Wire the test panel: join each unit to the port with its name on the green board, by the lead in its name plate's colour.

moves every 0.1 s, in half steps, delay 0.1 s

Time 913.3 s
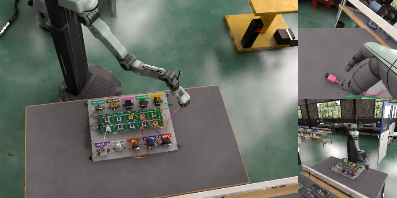C561 R596969507512599510568499426015t519532649i520580650m508553590r487548580e499942566

R498510499501502498500
hold
hold
hold
hold
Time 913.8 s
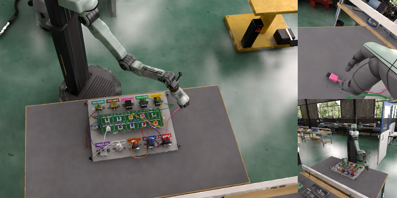C561 R596971507513598512566500425015t519532649i520580650m508553590r487548580e498943566

R498500499
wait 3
R502506501
R505514503
R511524509
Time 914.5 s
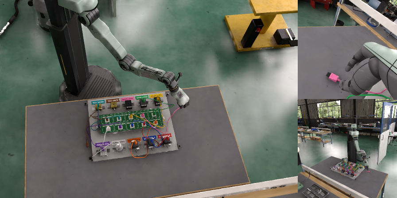C561 R596972507513598512566500425015t519532649i520580650m508553590r487548580e498943566

R514532511
R514534511
R514532511500502500500
R510526507
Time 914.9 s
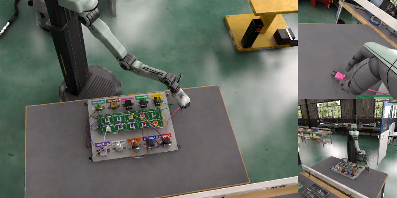C561 R599979510513598512566500425015t519532649i520580650m508553590r487548580e498944568

R505520503
R503512502
R502506501
hold
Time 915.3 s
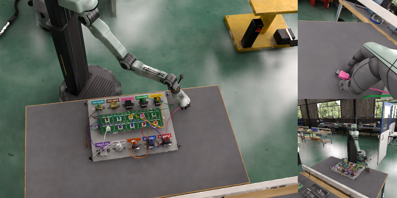C561 R601983511513598512566500425015t519532649i520580650m508553590r487548580e498944569

hold
Rt500504500i500498500
Rt500505500i500496500
Rt500505500
Rt500504500i500496500
Rt500504500i501496500
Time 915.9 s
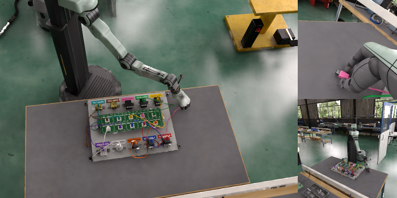C561 R601983511513598512566500425009t520536649i521577650m508553590r487548580e498944569

Rt500504500i501496500
Rt500504500i501496500
Rt500501500i500499500
Rt500503499i500498499m500500497r500501498
Rt500505499i500496499m500499496r500500497
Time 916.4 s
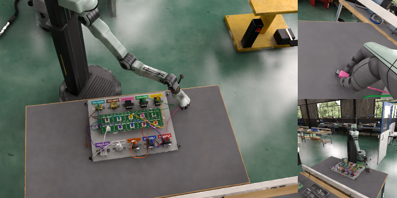C561 R601983511513598512566500425005t520539649i521574650m508553590r487548580e498944569

Rr500500496
Rt500504499m500500497r500500497
Rr500501498
Rm500500498
hold
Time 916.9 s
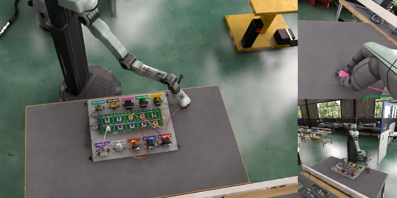C561 R601983511513598512566500425004t519540649i521573650m508553585r487549575e498944569

R499502502500502500500
R497502501502506497500
R497502501504514493500
R497502498508522491500
R497502501509528487500
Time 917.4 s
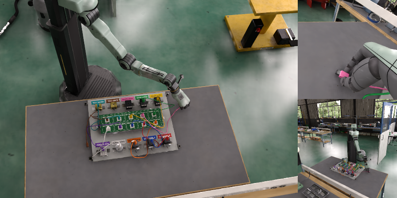C561 R600983511517598512561500421003t519540649i521573650m508552584r487549575e498946570

R497502501510532485500
R496504502508532484500
R496504502506532483500
R496504502505530484500
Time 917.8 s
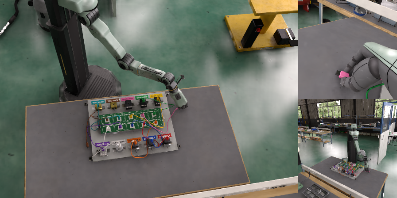C561 R600983510531594514541500409003t518540649i521574650m508552584r487549575e495950572

R496506502505530484500
R496506502504532483500
R497506505502532482500
R498506506502532482500
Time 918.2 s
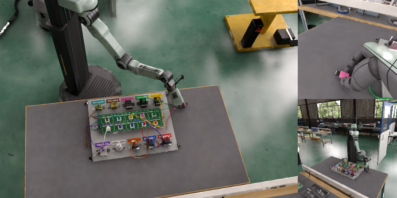C561 R600983511545589508518500402003t519540649i521574650m508552584r487549575e492955577

R498506503502532482500
R499506504499532483500
R498506506498532482500
R498506506496532483500
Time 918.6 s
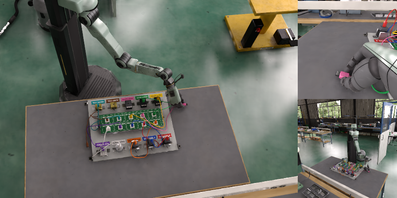C561 R599983511558582496494500400003t519540649i521574650m508552584r487549575e490958582

R498506506495530485500
R499506504497524486500
R502506504497518491500
R502504501498510496500
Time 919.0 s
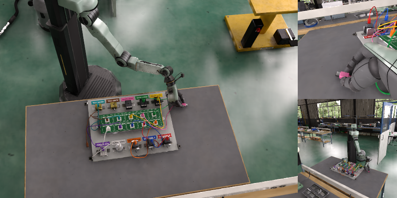C561 R599983511565573481472500404003t519540649i521574650m508552584r487549575e490960586

R502504501
R502504501500502500500
hold
hold
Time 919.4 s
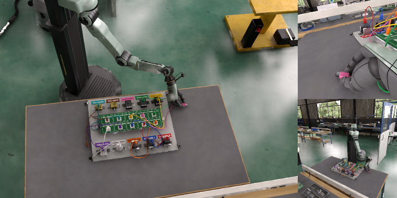C561 R599984511566572477467500405003t519540649i521574650m508552584r487549575e490960587

Rt501505499i501494499
Rt501509497i502490497m500500499r500500499
Rt501515496i502484495m500500497r500501497
Rt501516495i502484494m500500496
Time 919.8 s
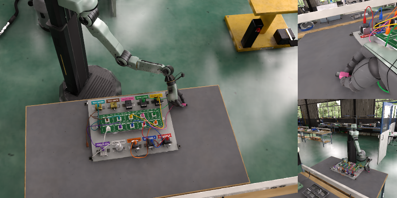C561 R599984512566572477467500405002t520541648i522573650m508552583r487549574e490960587

Rm500500496r500501497
Rm500500496r500501497
Rt501515495
Rt501510497i502489497m500500501r500499501
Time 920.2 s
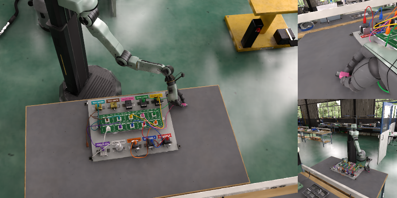C561 R599984512566572477467500405002t520541648i521573650m508552578r486551570e490960587

Rt500501499i500498499m500500506r500498506
Rt500495500i500503500m500498508r500497508
Rt500494500i500504500m499500509r500499507
Rt499494501i499503500r500500504
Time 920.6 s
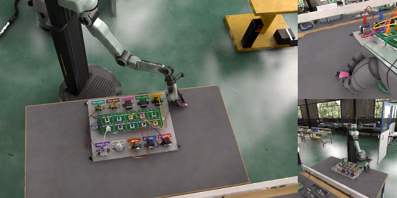C561 R599984512566572477467500406004t520539648i521575650m508551585r487548577e490960587

Rt499495501m500501502
Rt498496501m500501501r500500501
Rt498496501i500499500
hold
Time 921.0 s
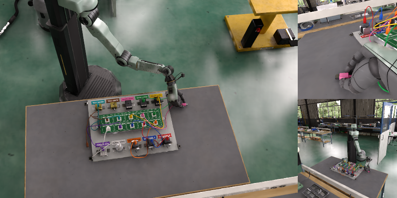C561 R599984511566572477467500405009t521536648i520578650m508552588r487548579e490960587

Rm500500501
R500502500500498500500
R501504498500488500500t498498500
R501504496500474500500t497498500
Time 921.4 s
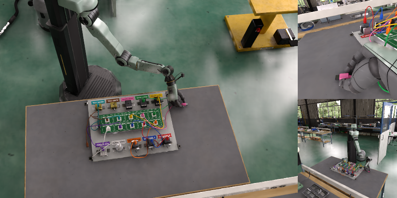C561 R599984511566572478469500405010t520535649i521577650m508552590r487548580e490960587

R501506496500466500500
R498506496499466497500
R498506499499476497500t496499500
R498504499500488500500
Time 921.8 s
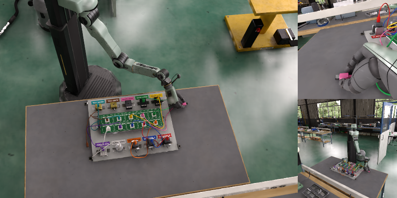C561 R600984511571571494491500400011t521534649i521577650m508552590r487548580e485963584

Rt495499500
hold
Rt496500500
Rt498504500i500496500
Rt499505500i501495500
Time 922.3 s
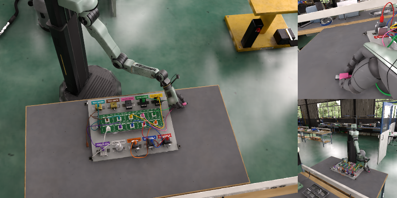C561 R600984511571571496494500400010t521535649i521577650m508552590r487548580e484964584

R500506500t499506500i501495500
Rt498502499i500499500
Rt499509498i501492498m500500499r500500499
Rt499515496i502486496m500499496r500500496
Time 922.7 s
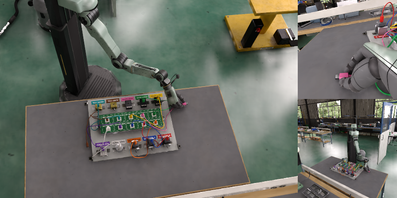C561 R600984512571571496495500400007t521537649i521573651m508552590r487548580e483964584

Rt500519495i503483495
Rm500500496r500500496
Rm500500496r500500497
Rt499518494m500500496r500500497
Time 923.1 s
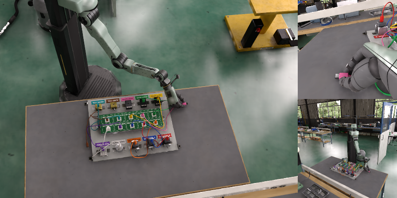C561 R600984512571571497495501400004t522538649i522571650m508552585r487548575e483964584

Ri502484494m500500496r500501497
hold
Rm500500496r500501497
R501498498
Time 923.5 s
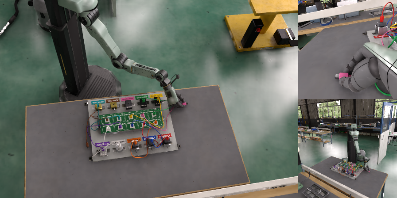C561 R600984511571571496495500400004t522538649i522571650m508552580r487549572e483964584

R499490497m500501497r500501497
R504474483496498502500t499515496i502487496m500501498
R506456466492494505500t499510498i501492498m500501498r500501498
R508450441486486510500i501493498m500501499r500501499
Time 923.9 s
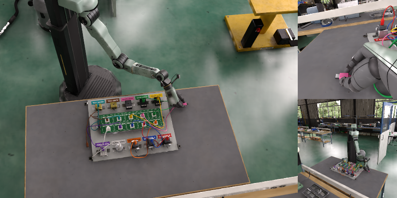C561 R600980509570572496496498400004t521538649i521571650m508553577r486550568e484963583

R510450418480480516500
R505448408476476518500t500511497i502491497
R496446407474474519500t500512497i502489497
R480438418474474519500t500514496i502487496
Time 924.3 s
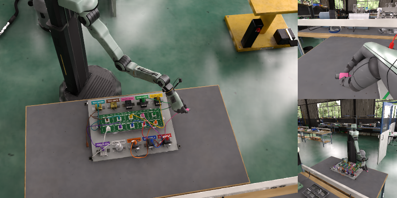C561 R601969491561579495513484402005t521539649i522572650m508554576r486551567e490954572

R464430431474474519500t500516495i502486495
R449424446472474520500t500517495i502484495
R440422461472474520500t501518494i503483494
R429426478474474519500
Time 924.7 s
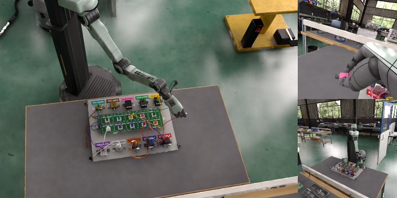C561 R592954476550586489536468412004t521539649i521572650m508554576r486551567e489948561

R420434491475474520500
R411446504474474521500
R406458515474474521500
R403470528475472520500
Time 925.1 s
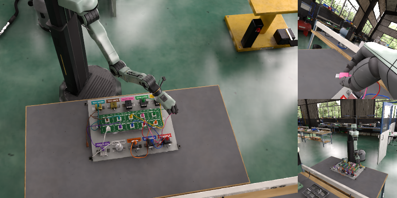C561 R573940475540589479557458429004t521539649i522572650m508554576r486551567e482950557

R401482536475472520500
R399492542476474522500
R400498547476474522500
R404504552476472522500
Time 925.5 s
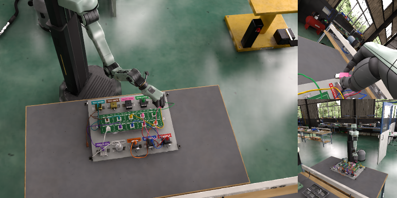C561 R550936482531589468576456452004t521539649i522572650m508554576r486551567e472958559

R404510552476472522500
R404514552476474522500
R405518555476474522500
R406524553477474521500
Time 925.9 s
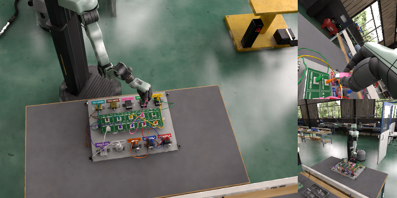C561 R528937493525586455590462478004t521539649i522572650m508554576r486551567e460966564

R407532552477474521500
R416550545476474522500
R430568538478474524500
R451582528481478519500
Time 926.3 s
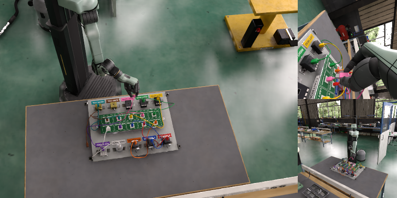C561 R509946503522579443597475504004t521539649i522572650m508554576r486551567e448974574

R470592516485482516500
R485580509491488511500t500514496i501487496
R493556503497494505500t500509498i501491498m500500499r500501500
R497532501i501492498m500501500
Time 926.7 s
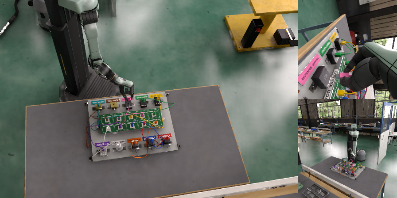C561 R503963506522575437597486518004t521539649i521572650m508554576r486551567e439980590

Rm500500501
Rr500499501
hold
hold
R500504500
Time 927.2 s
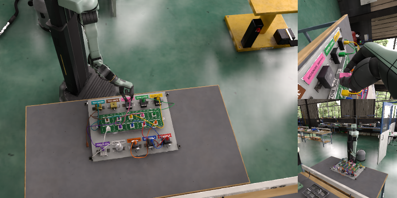C561 R503966506522575437597486518005t521539649i521572651m508554577r486551568e438981593

R499510502502502497500
R499514502503504495500
R499514502502504494500
R499512502501502496500
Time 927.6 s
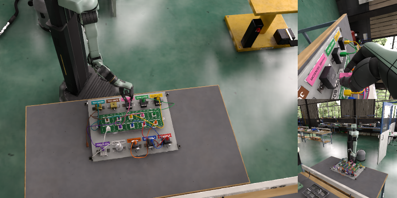C561 R503968507523575438597483516005t521539649i521572651m508554577r486551568e437981595

R500508500
R500506500
R500506500
R500506500
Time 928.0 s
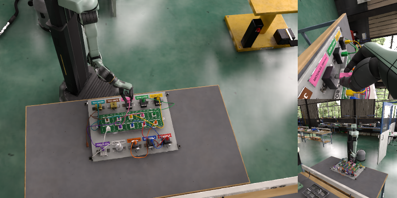C561 R502970507523575438597482515005t521539649i521572651m508554577r486551568e436982597

R500506500
hold
hold
hold
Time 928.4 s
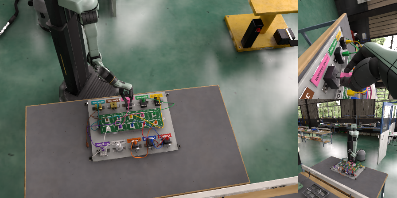C561 R502971507523575438597482515004t520539649i521572651m508554577r486551568e436982598

hold
hold
R499500502
R496500502
R496500502
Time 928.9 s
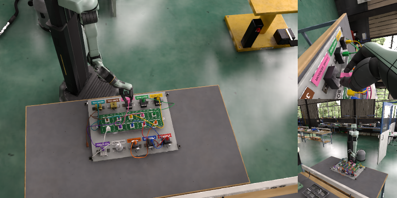C561 R502971507523575438597482515004t520539649i521572651m508554577r486551568e436982598

R496500502
R500500500
R503502495
R505502492
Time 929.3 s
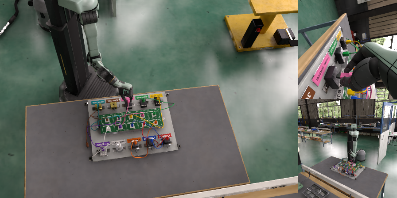C561 R502971507523575438597482515004t520539649i521572651m508554577r486551568e436982598

R505500492
R504500498
R501502503
R498502503501500498500
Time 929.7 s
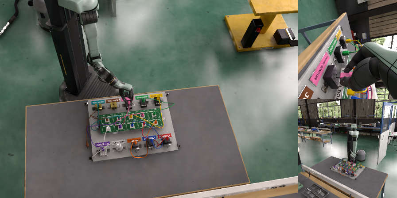C561 R503971506523575438597482515004t519539649i521572651m508554577r486551568e436982597

R497504505t503510497i501490497m500500499r500501499
R497504508t503509497
R498504511t503510497
Rt503511497i502488496
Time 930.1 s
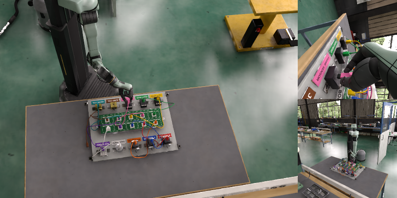C561 R502971507524575438597481515004t520540649i521572651m508554576r486552568e436982599

Rt503513497i502487496
Rt503511497i502489496
Rt503513496i502487496
Rt503515496i502486496
